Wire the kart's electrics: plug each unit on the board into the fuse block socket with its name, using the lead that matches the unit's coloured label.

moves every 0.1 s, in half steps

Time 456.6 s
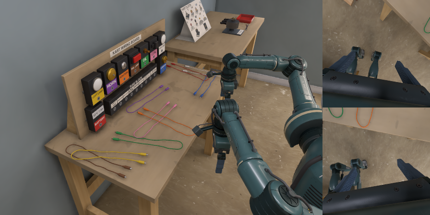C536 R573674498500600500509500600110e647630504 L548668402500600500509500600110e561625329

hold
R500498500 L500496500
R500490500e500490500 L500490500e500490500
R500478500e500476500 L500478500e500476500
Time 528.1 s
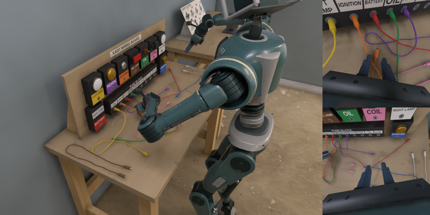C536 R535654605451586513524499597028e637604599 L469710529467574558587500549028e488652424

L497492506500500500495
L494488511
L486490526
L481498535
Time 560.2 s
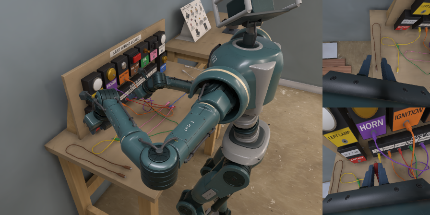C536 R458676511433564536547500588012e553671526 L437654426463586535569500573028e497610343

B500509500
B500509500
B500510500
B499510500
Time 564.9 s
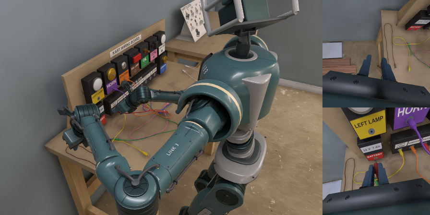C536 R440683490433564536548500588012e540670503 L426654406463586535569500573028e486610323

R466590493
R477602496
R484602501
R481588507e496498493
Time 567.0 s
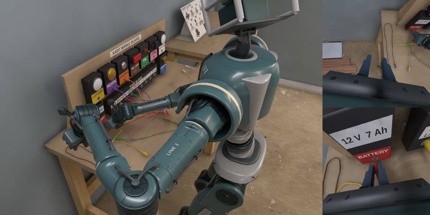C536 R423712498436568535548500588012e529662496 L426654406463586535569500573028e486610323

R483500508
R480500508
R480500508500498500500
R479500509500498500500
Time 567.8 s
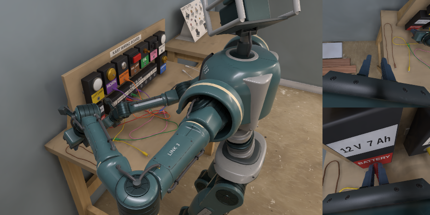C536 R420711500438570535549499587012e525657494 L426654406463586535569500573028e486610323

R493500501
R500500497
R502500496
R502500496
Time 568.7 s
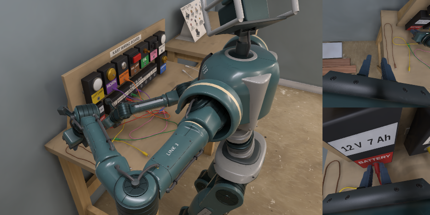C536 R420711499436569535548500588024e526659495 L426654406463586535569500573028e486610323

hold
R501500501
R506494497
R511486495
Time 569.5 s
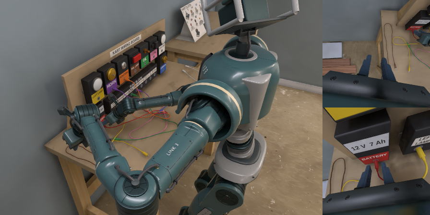C536 R426702497436570532545500589028e533664501 L426654406463586535569500573028e486610323

R544404508499480493500
R542396513497478491500
R542392515497476491500
R545400515499472490500
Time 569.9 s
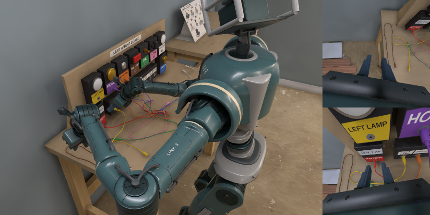C536 R435681498436574521530500595028e537664512 L426654406463586535569500573028e486610323

R553424519499468487500
R566452523498462486500
R578494528499454482500
R590528531501446480500e567500574
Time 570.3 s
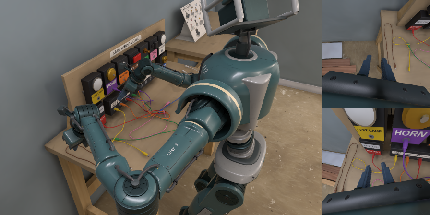C536 R448671502440580503504500600028e543662524 L426654406463586535569500573028e486610323

R598550534502442479500
R602558536505442479500
R606562537508440479500
R604560537511440479500
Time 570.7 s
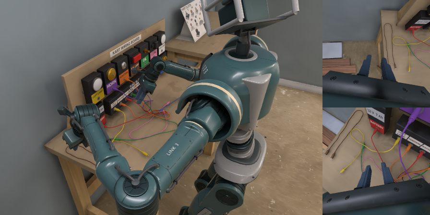C536 R470682509456588483463499593028e560662538 L426654406463586535569500573028e486610323

R595554537510446482500
R581546531510454485500
R560534523507468490500
R536520515504480493500
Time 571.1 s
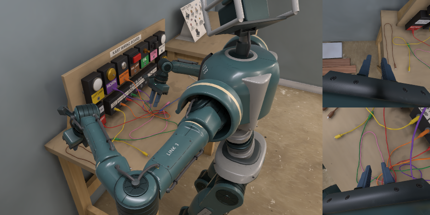C536 R487691515472593477435499576028e572659545 L426654406463586535569500573028e486610323

R518510508502490496500
R506502503501496499500
hold
R499500501
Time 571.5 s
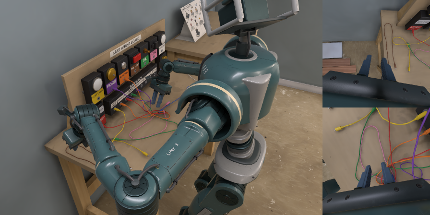C536 R490692516475594477431499572028e574658546 L426654406463586535569500573028e486610323

hold
B500498500
B500493500
R500500500 B500488500
B500483500
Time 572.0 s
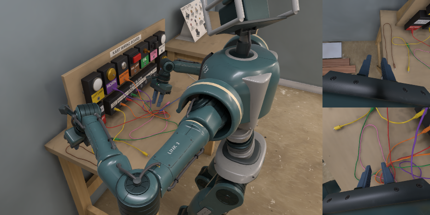C536 R490692518475594477431499572028e575658548 L427654408463586535569500573028e487610325

B500479500
B500475500
B500471500
B500468500
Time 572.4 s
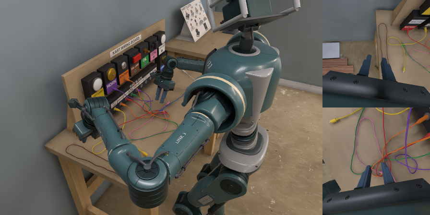C536 R495692527475594477431499572028e580658557 L432654417463586535569500573028e492610334

B500465500
B500463500
B500462500
B500462500
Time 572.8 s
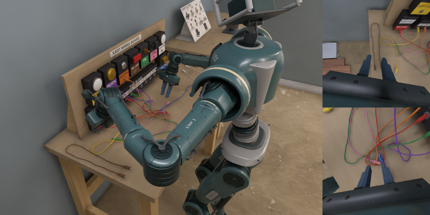C536 R503692540475594477431499572028e587658570 L439654430463586535569500573028e499610347

B500461500
B500462500
B500463500
B500465500
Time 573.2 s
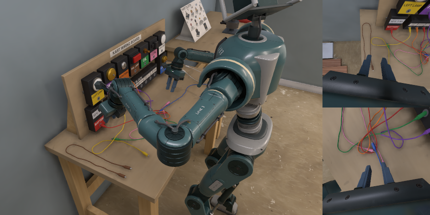C536 R510692554475594477431499572028e595658584 L447654444463586535569500573028e507610361

B500468500
B500471500
B500475500
B500479500
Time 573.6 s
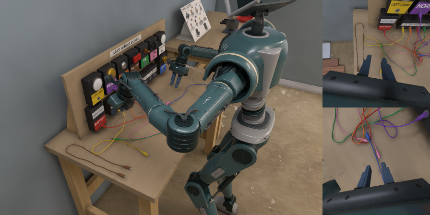C536 R516692565475594477431499572028e601658595 L453654455463586535569500573028e513610372

B500483500
B500488500
B500493500
hold
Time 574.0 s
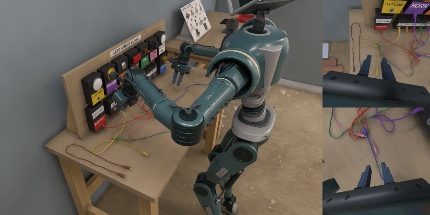C536 R519692570475594477431499572028e603658600 L455654460463586535569500573028e515610377

hold
R499512499500500500496
R499526499
R500546497
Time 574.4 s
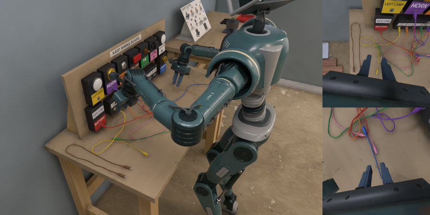C536 R519695570475594477431500572024e604659599 L455654460463586535569500573028e515610377

R499558499
R500562497
R500554497
R499538499
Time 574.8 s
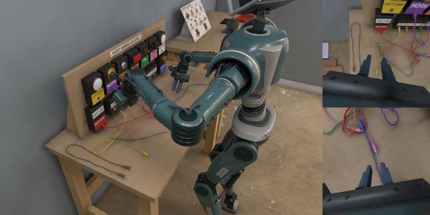C536 R519707570475594477431500572024e605662597 L455654460463586535569500573028e515610377

R499520499
R500508500
hold
hold
hold
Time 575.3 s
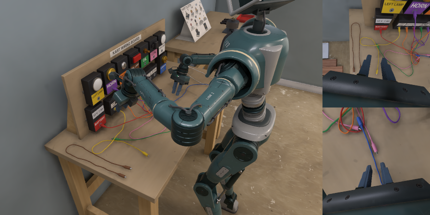C536 R519709570475594477431499572024e606663596 L455654460463586535569500573028e515610377

hold
R499510496499500499500
R496520493
R493534487
R491540484
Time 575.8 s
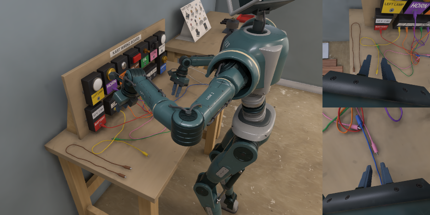C536 R518713568475594476431500572024e605664595 L455654460463586535569500573028e515610377

R491538484
R492532488
R495524491
R496516496
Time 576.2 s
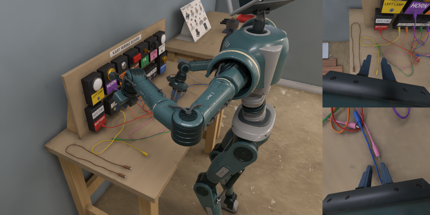C536 R516720566475594476431500572024e603666592 L455654460463586535569500573028e515610377

R496508498
R499508499500500500476
hold
hold
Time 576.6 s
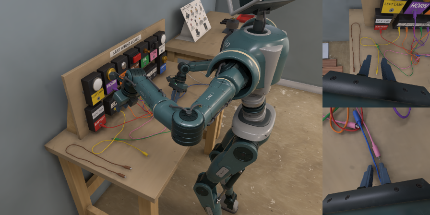C536 R516721565475594476431500572014e603666592 L455654460463586535569500573028e515610377

R497508500
hold
hold
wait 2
R501502501
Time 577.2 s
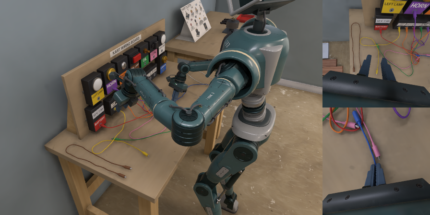C536 R516721566475594476431500572003e603666592 L455654460463586535569500573028e515610377

R508496506
R522486515
R538476522500504500500
R554476531500510500500
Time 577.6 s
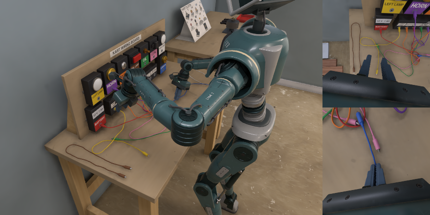C536 R522717569475594477433500574003e608665594 L455654460463586535569500573028e515610377

R565482540500514500500
R575490548500518500500
R579496549500518500500
R574506543499516499500
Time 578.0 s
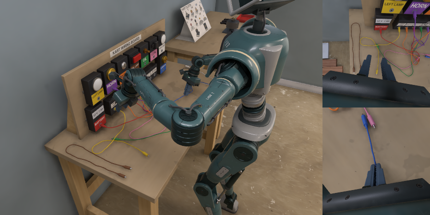C536 R538715578472594480442500582003e624658600 L455654460463586535569500573028e515610377

R565514540499514499500
R551520531500510500500
R536524521
R521522513501502499500
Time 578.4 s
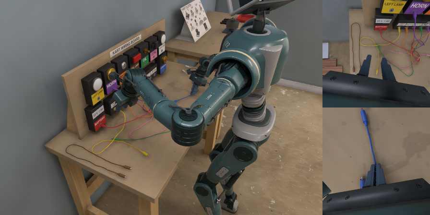C536 R547719583471594482447500585003e636652602 L455654460463586535569500573028e515610377

R511516509
R506508503
hold
hold
R504506502500500497525
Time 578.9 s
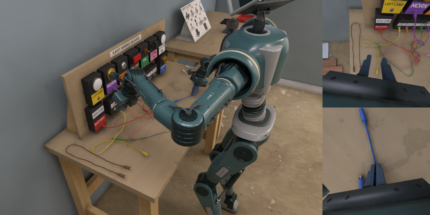C536 R548720584471594482447500585003e636652602 L455654460463586535569500573028e515610377

hold
hold
hold
hold
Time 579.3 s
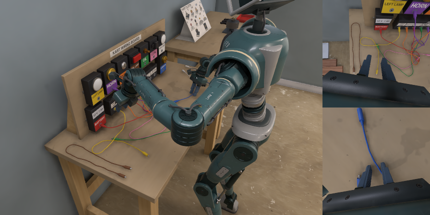C536 R548720585471594483448500585027e636651602 L455654460463586535569500573028e515610377

hold
R506504495
R507498496
R508488500
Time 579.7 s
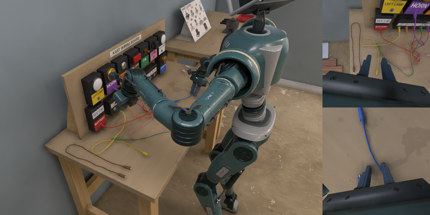C536 R549720585471594482448500585028e637651602 L455654460463586535569500573028e515610377

R507472513499506501500
R505462528498514504500
R501462551496530507500
R494464572495546510500
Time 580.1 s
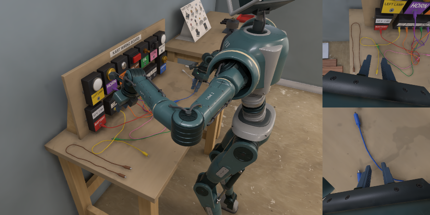C536 R550713590467593484457500590028e640645604 L455654460463586535569500573028e515610377

R486472596495562513500
R481478608497572517500
R480482615498578518500
R481484617501578518500
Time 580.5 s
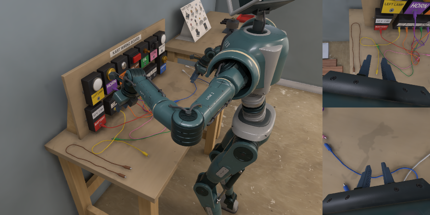C536 R546708612453588503505500600028e645641605 L455654460463586535569500573028e515610377

R482488621504578519500
R484490620507580519500
R487494620508580517500
R489498617511578514500
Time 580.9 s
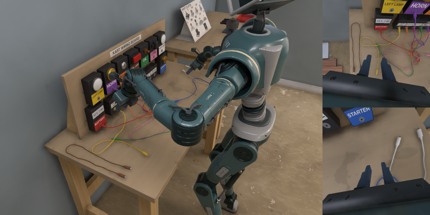C536 R544706637452581534558500582028e642651600 L455654460463586535569500573028e515610377

R488506607511568512500
R489514587510556507500
R490524562507538504500
R490530539506524503500
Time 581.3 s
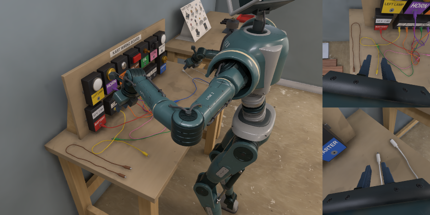C536 R542708656466576556586500552028e629662594 L455654460463586535569500573028e515610377

R494528520
R495520510
hold
R497504500
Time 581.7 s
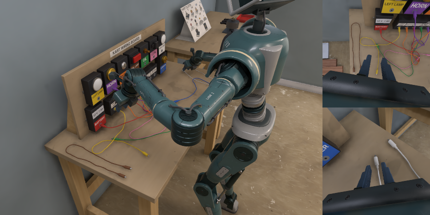C536 R541713659468575559588500548028e626665593 L455654460463586535569500573028e515610377

hold
hold
R496506507
R492514515
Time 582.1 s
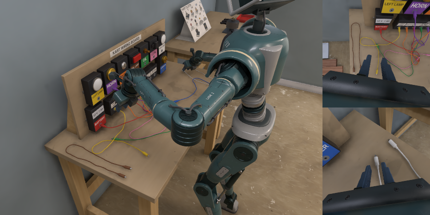C536 R541713659468574559588500548028e625665593 L455654460463586535569500573028e515610377

R489524521
R487526521
R490522518
R493516513
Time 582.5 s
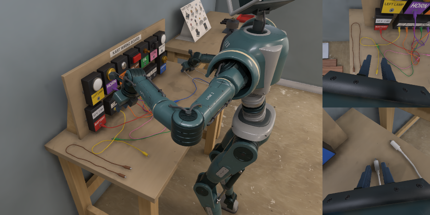C536 R539718664468574559588500548028e620665593 L455654460463586535569500573028e515610377

R497510506
hold
R499502501500498500472
hold
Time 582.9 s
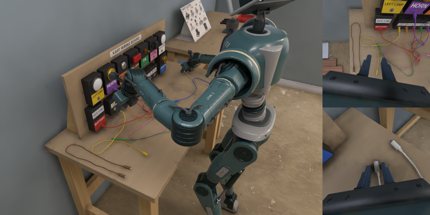C536 R538719664468574559588500548025e619665593 L455654460463586535569500573028e515610377

hold
hold
hold
hold
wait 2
